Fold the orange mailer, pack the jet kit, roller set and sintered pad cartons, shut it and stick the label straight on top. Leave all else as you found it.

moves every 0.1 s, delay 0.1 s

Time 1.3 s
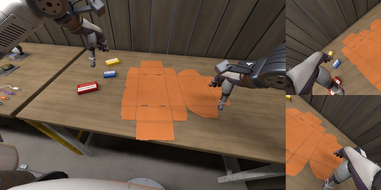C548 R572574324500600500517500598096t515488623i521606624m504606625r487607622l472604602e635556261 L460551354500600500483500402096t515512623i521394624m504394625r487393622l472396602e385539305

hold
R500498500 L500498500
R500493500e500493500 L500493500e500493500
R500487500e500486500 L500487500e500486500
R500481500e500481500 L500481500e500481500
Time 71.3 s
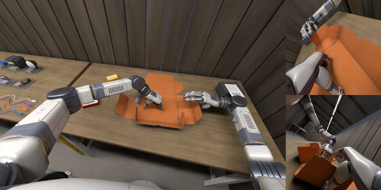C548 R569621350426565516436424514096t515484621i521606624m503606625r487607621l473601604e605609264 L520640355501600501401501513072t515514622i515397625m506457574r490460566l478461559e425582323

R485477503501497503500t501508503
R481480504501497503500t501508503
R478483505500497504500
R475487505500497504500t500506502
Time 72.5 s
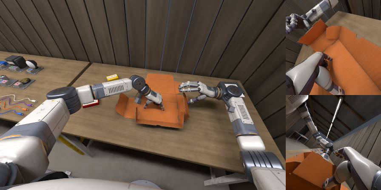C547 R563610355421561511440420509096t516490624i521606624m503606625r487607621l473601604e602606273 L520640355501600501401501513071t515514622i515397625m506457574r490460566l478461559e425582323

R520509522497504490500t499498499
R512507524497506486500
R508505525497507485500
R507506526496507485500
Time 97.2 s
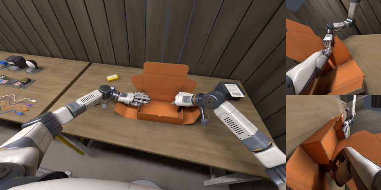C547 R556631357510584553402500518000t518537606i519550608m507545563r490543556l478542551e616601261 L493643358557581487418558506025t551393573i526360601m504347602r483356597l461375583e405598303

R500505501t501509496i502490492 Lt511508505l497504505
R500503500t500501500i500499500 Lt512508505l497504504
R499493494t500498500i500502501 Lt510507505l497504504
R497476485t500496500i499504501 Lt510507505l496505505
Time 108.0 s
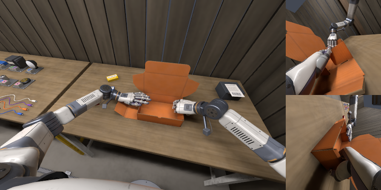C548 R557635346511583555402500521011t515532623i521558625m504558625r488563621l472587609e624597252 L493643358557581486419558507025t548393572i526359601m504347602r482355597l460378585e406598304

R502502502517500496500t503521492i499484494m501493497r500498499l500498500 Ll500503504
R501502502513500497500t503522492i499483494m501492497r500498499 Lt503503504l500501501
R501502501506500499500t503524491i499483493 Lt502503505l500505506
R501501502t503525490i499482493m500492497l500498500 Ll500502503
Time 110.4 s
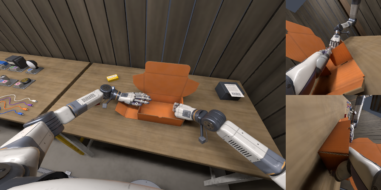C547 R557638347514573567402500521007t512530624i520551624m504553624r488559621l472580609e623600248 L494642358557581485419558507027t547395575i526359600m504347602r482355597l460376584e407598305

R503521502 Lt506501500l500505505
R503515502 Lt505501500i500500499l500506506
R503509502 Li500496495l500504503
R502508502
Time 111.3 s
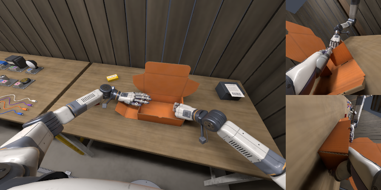C547 R557638347515572568402500522007t513530624i521551625m504553624r488559621l472580609e623600247 L494641358557581487419559508026t550394574i527359600m504347602r482355597l461377586e406598304

Rt502516496m500497499 L502514499t503501500l498503501
Rt502517495i499492496 L504514498t504502501l498503501
Ri499492497m500497499r500499500l500499500 L507514497l498505503
L511513496l498504501
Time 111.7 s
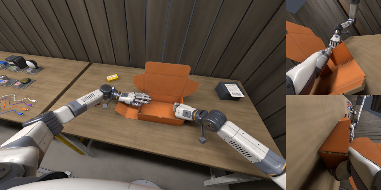C547 R557638347515572568402500522005t513531624i521551625m504552624r488558621l472579609e623600247 L495642358557581487419558508025t550393573i527359600m504347602r482355597l460377585e406597304

L512508496t506504503l498500498
Rr500499500l500499500 L509493496l499497496
L502476498l500498499
L488465503499500497500t502501500l501498499e484486499
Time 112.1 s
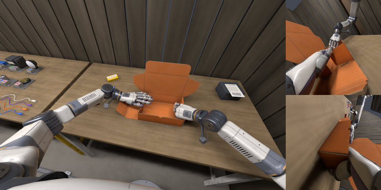C548 R557638347515572568402500521005t513531624i521550625m504552624r488558621l472578609e623600246 L496641356555583485417556507028t553396575i527359600m504347602r482355597l459379584e406597304

L474463506500499495500t501499499l501499500e479484495
L468468507501499493500l501500502e479488491
L466470508502499491500e481491489
L467472507502499491500e483493489
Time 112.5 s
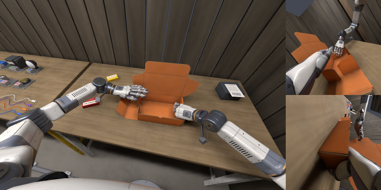C548 R557638347515572568402500521005t513531624i521551625m504552625r488557621l472577609e623600246 L486624358561578487422562507028t556396575i527359600m504347602r482355597l460376584e396590301

L466472508502498491500
L466472508502498491500e488499488
L469475507502499492500e493504489
L481485505501499495500e497504494
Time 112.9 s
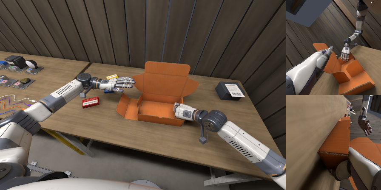C548 R557638347514572568402500521005t513532624i521551625m504552625r488557621l472577609e623600246 L473612361571570491430571507028t556396574i527359600m504347602r482355597l460377585e391589297

hold
Li500500499
hold
L501501501i500500499
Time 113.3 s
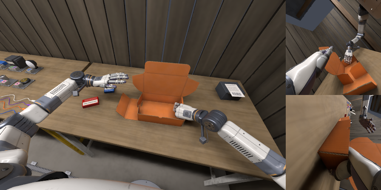C548 R557638347514572568402500521005t513532624i521551625m504552625r488557621l472577609e623600246 L468608362574567493433574507028t556396574i526360602m504347602r482355597l460377585e390589295

Rt501516495r500499500l500499500 Li500496495
Lt504502501i500496495
Lt519519511i499505504m500506506r500502503
Lt521547529i497519515m500517514r502509510l502503504
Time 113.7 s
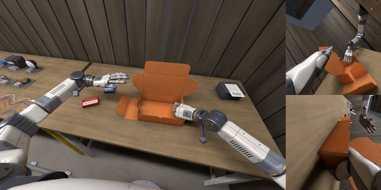C548 R557638347514572568402500521005t513532624i521551625m504552625r488556621l472577609e623600246 L468608362574567492433574507030t562400576i526362603m504348603r482356597l460377585e390589295

Lt500575544i496525518m500533520r503519516l506509510
Lt457590540i496523513m500533516r504524517l508511511
Lt442574522i498515507m500529509r503527515l509512511
Lt457544505r502520509
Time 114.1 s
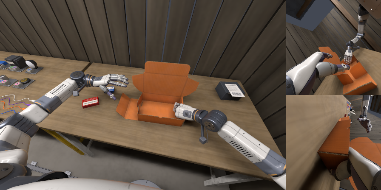C548 R557638347514572568402500521005t513532624i521551625m504552625r488556621l472577609e623600246 L468608362574567492433574507081t551481624i522389622m504382623r486377615l467386596e390589295

Lt482520497l503505504
Lt491507498l502504503
Lt493503499
hold
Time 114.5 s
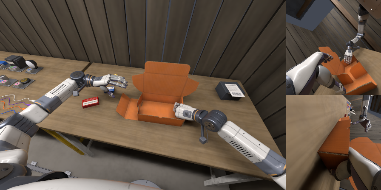C548 R557638347514572568402500521005t513532624i521551625m504552625r488556621l472577609e623600246 L468608362574567492433574507096t517512623i521395624m504393625r487393622l472395602e390589295

L500507501
L498523501500499500500
L501537501500498500500
L510543500500497500500
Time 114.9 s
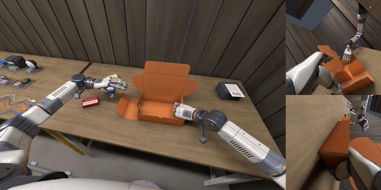C548 R557638347514572568402500521005t513532624i521551625m504552625r488556621l472577609e623600246 L468616362574567494433574506096t515512623i521395624m504393625r487393622l472396602e391593294

L521539498500497500500e513516498
L532527497e513513501
L534517496e513511502
L524508497
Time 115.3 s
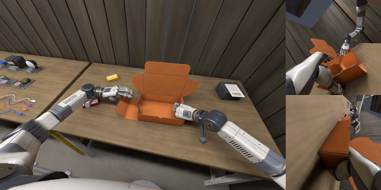C548 R557638347514572568402500521005t513532624i521551625m504552625r488556621l472577609e623600246 L479629360574567496433574505096t515512623i521395624m504393625r487393622l472396602e397599294

L513502499
L509500500
L508501500
hold
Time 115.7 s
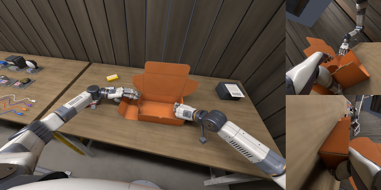C548 R557638347514572568402500521005t513532624i521551625m504552625r488556621l472577609e623600246 L484629359574567496433574505096t515514623i521395624m504393625r487393622l472396602e399600295

L503497501
L503487500500500499500t501498501
L505479500500501498500t501497501
L507477499499502497500
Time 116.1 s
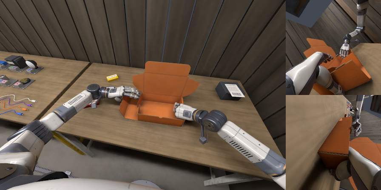C548 R557638347514572568402500521005t513532624i521551625m504552625r488556621l472577609e623600246 L485624359575566496434575505096t515515622i521395624m504393625r487393622l472396602e398599295

L510478499499503497500t501495502
L513479499500503497500e501495507
L516480498500503497500t502492503
L519483497499502497500t502490504
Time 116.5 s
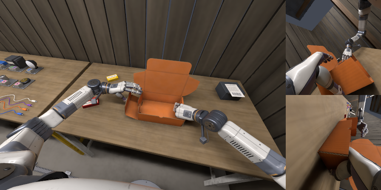C548 R557638347514572568402499520005t513532624i521551625m504552625r488556621l472577609e624599246 L489615358577564492437577508096t514519620i521395624m504393625r487393622l472396602e398597297

Rt500516495r500499500l501499500 L523486497499502497500t502487505
L526489496499503496500t503483506
L526492496499503496500t502486504
L526495497499502497500
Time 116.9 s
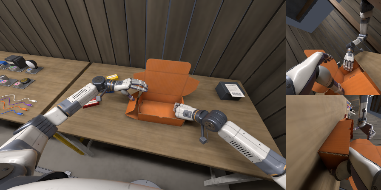C548 R557638347514572568402500521005t512531624i521551625m504552624r488555621l473576609e624599246 L498609356578561489440579509096t516510624i521395624m504393625r487393622l472396602e401598299

L522498498499502498500
L512500499t499504499
L501502501500500498500t499508498
L493503502499500494500t499508498
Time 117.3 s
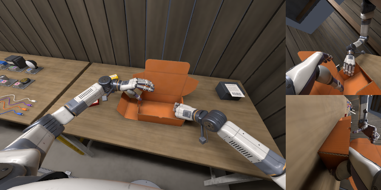C548 R557638347515572568402500521005t512531624i521551625m504552625r488555621l473576609e623600246 L504608355580558487442581510096t516507624i521395624m504393625r487393622l472396602e406600301

L489504503498500490500
L490506503498500489500e512518489
L493509503498500490500e517521488
L496511502498500490500e520521490
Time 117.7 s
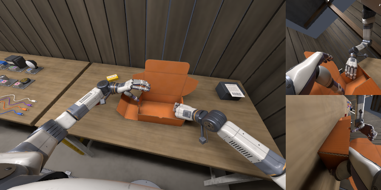C548 R557638347515572568402500521005t512532624i521551625m504552625r488555621l473576609e623600246 L500610355588545486456589508096t515512623i521395624m504393625r487393622l472396602e411608297

L498510502499500491500e518516492
L499507501499500495500
hold
hold
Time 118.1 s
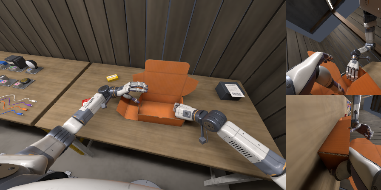C548 R557638347515572568402500521005t512532624i521551625m504552625r488555621l473576609e623600246 L500612355592537485463593506096t515512623i521395624m504393625r487393622l472396602e416612295

hold
hold
hold
L502500502
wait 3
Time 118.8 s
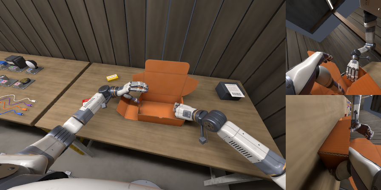C548 R557638347515572568402500521005t512532624i521551625m504552625r488555621l473576609e623600246 L500612356592537485463593506096t515512623i521395624m504393625r487393622l472396602e416612295

L498505502t500489501i500513501m500510500r500510500l500507504
L496509502t500486501i500515501m500512500r500512500l500509505
L496509502t500486501i500513500m500512500r500512500l500509504
L498507501i500504500m500512500r500512500l500510504
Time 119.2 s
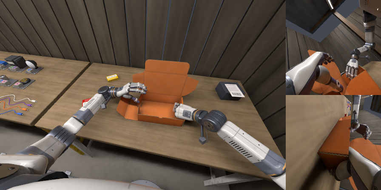C548 R557638347515572568402500521005t512532624i521551625m504552625r488555621l473576609e623600246 L498614356592537485463593506078t515500624i521409625m504404625r487404622l472404607e416612295

L499505501i500504500m500505500r500505500
L500503501m500505500r500505500
L500502502t499499498m500503500r500502500
Lt500501500i500504500m500504500
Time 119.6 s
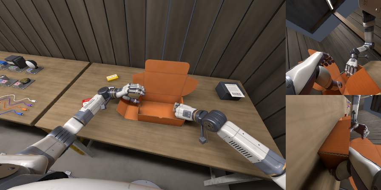C548 R557638347515572568402500521005t512532624i521551625m504552625r488555621l473576609e623600246 L498616356592537485463593506069t515496625i521413625m504411625r487411622l472411609e416612294

Lt500489500i500508500m500505500
Lt500496500i500502500m500501500
Lt500489499i500504500m500502500r500507500l500506500
L501502501500500502500t500499500i500505500m500505500r500505500l500504500
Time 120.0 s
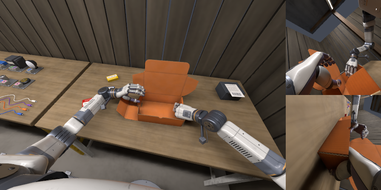C548 R557638347515572568402500521005t512532624i521551625m504552625r488555621l473576609e623600246 L498616356592537485463593506057t515488625i521418625m504415625r487414622l472413610e416612295

L501504501501500504500t500497500i500505500r500505500l500504500
L502505502501500508500t500497500i500505500m500505500r500505500l500504500
L503505502501500511500i500505500m500505500r500505500
L503507502502500513500t500496500i500505500m500505500r500505500l500504500
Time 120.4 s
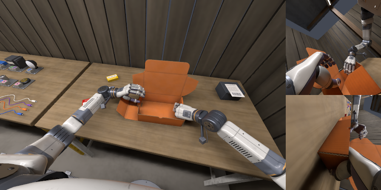C548 R557638347515572568402500521005t512532624i521551625m504552625r488555621l473576609e623600246 L498618356587547486453588508046t515484624i521424625m504422625r487421622l472419610e414610296

L504509501503500515500t500496500i500505500m500505500r500505500l500504500
L504511501503500517500t500496500i500505500m500505500r500505500
L504513502503500518500t499497500i500505500m500505500r500505500l500504500
L504514502503500518500t498498500i500505500m500505500r500505500l500504500e490485510
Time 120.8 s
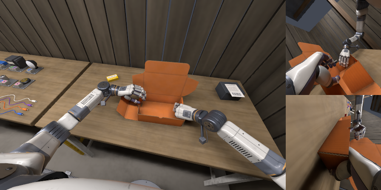C548 R557638347515572568402500521005t512532624i521551625m504552625r488555621l473576609e623600246 L499622356575565488436576511033t518476624i521430625m504427625r487426622l472423610e411607298

L505515502503500518500t497499501i500505500m500505500r500505500l500504500
L504516503503500519500t496500501i500505500m500505500r500505500l500504500
L504517503503500519500t496501501i500505500m500505500r500505500l500505500
L503517503503500518500t495502501i500505500m500505500r500505500l500505500
